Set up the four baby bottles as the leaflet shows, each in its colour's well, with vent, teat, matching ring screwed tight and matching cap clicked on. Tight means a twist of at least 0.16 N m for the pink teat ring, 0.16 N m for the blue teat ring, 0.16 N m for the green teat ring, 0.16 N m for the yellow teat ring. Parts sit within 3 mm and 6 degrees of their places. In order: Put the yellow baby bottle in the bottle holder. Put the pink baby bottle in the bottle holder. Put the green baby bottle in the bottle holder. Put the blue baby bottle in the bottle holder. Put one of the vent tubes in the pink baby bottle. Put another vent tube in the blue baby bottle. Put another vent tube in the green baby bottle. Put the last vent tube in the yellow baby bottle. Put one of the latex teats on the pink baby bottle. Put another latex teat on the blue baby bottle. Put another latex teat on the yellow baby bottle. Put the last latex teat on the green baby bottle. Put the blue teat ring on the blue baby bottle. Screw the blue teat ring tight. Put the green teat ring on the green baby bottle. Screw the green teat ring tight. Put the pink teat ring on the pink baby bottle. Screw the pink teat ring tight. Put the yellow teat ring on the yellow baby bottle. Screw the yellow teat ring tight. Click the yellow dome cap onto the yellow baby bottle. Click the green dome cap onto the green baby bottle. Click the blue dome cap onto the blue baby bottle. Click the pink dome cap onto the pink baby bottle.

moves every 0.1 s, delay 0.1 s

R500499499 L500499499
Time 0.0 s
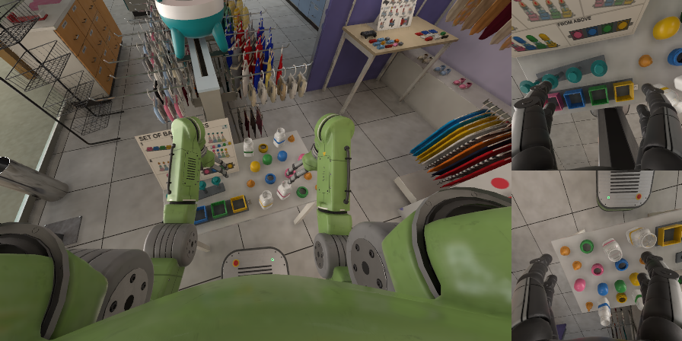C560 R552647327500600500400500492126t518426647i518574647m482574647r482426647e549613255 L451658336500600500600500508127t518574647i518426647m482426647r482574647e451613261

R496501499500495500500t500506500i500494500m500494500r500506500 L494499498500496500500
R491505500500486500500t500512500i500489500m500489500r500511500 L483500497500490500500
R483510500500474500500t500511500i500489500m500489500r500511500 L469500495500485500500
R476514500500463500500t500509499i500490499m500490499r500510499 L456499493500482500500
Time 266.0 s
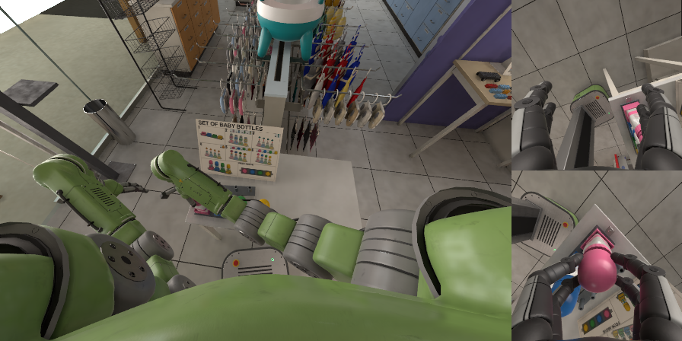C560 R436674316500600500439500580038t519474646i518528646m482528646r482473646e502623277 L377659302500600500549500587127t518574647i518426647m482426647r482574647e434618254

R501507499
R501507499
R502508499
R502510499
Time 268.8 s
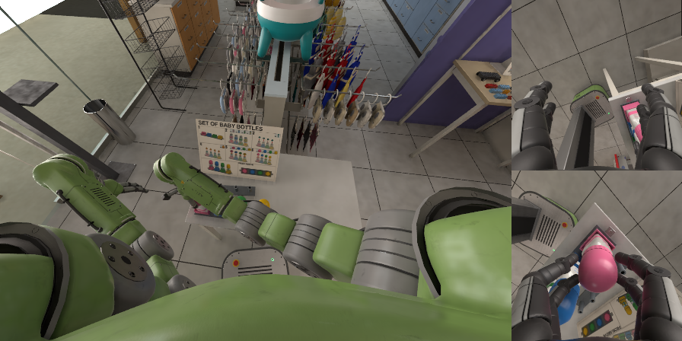C560 R436676316500600500439500580054t518465646i518535646m482535647r482465646e502624276 L377659302500600500549500587127t518574647i518426647m482426647r482574647e434618254

R502477500t500489500i500510500m500510500r500489500
R508464505r500491500
R517457510
R529458519
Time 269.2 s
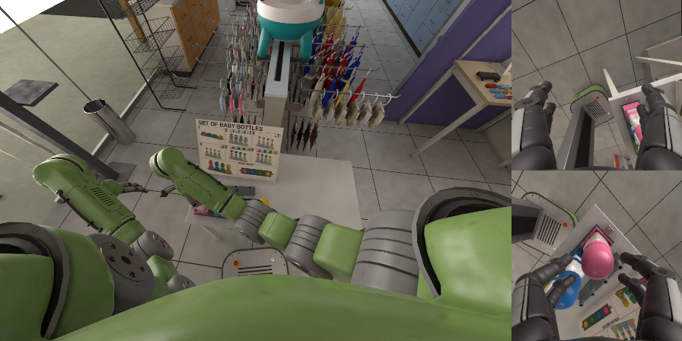C560 R439664318499600500439499580073t518455646i518544646m482544647r482456647e503621278 L377659302500600500549500587127t518574647i518426647m482426647r482574647e434618254

R541466527
R549477532
R552486534
R551493533
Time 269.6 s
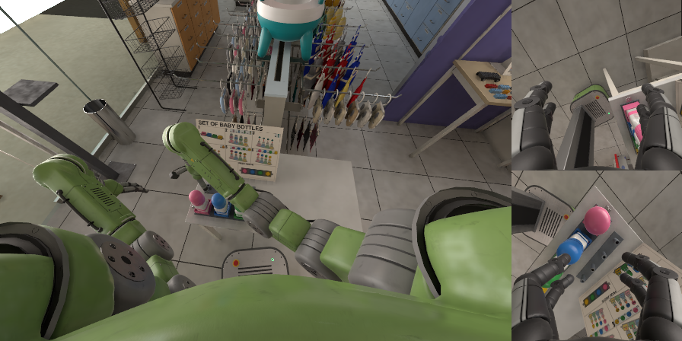C560 R455652329499600501439499580074t518454646i518545646m482545647r482455646e512617283 L377659302500600500549500587127t518574647i518426647m482426647r482574647e434618254

R547497530
R539499525
R530499519
R519500511
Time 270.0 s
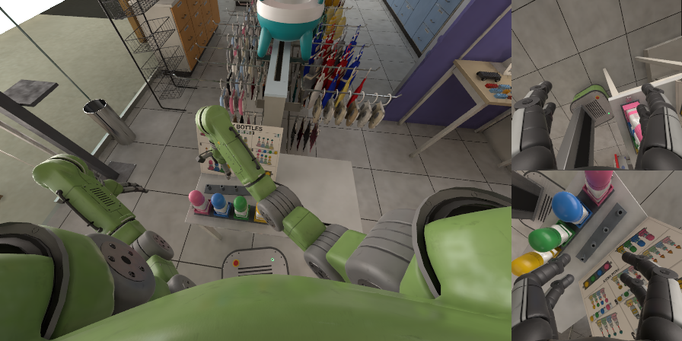C560 R473650342499600500439499580074t518454646i518545646m482545647r482455646e519616286 L377659302500600500549500587127t518574647i518426647m482426647r482574647e434618254

R510500505500500499500
hold
hold
R501499499
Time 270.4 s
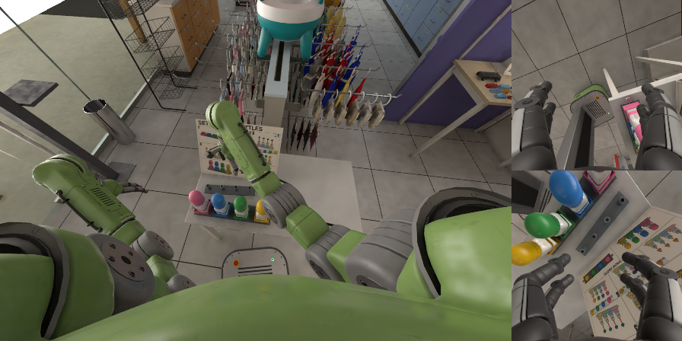C560 R477651344500600500439500580074t518454646i518545646m482545647r482455646e520616287 L377659302500600500549500587127t518574647i518426647m482426647r482574647e434618254

hold
hold
hold
hold
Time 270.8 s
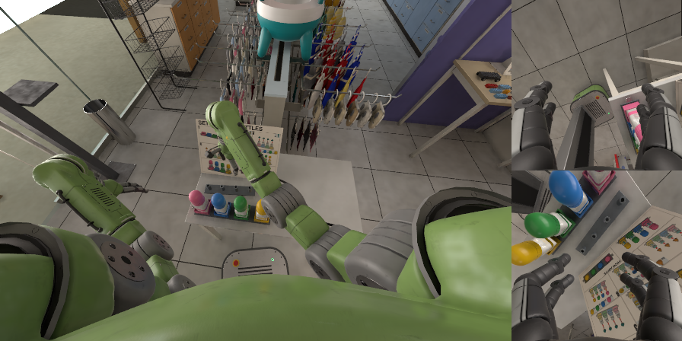C560 R477651344500600500439500580074t518454646i518545646m482545647r482455646e520616287 L377659302500600500549500587127t518574647i518426647m482426647r482574647e434618254

hold
hold
hold
hold
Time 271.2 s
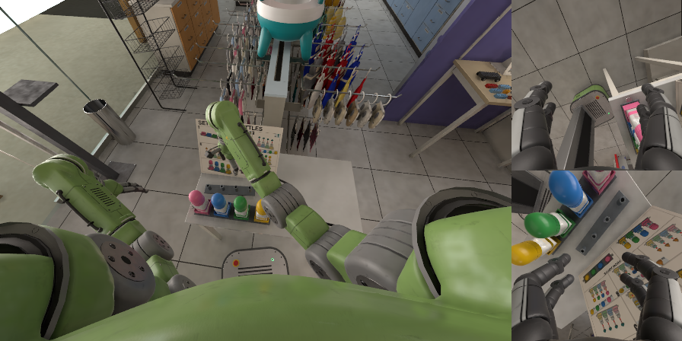C560 R477651344500600500439500580074t518454646i518545646m482545647r482455646e520616287 L377659302500600500549500587127t518574647i518426647m482426647r482574647e434618254

done
